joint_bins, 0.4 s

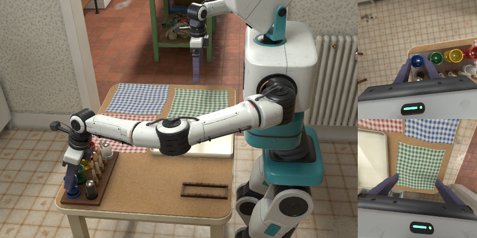R joints 91 74 -78 130 99 -100 57, 331 -298 169, 0 0 -100, 0 -100 0, 128. L joints 88 33 -96 56 -96 65 -154, 692 299 81, 34 1 -94, 1 -100 0, 43. Torso joints 364. Base. Camera 157 1235 1017, 14 -80 -58, -99 -14 -5

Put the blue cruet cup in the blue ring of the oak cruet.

128 128 128 128 128 128 128 255 125 127 128 127 127 125 128 77 128 128 128 128
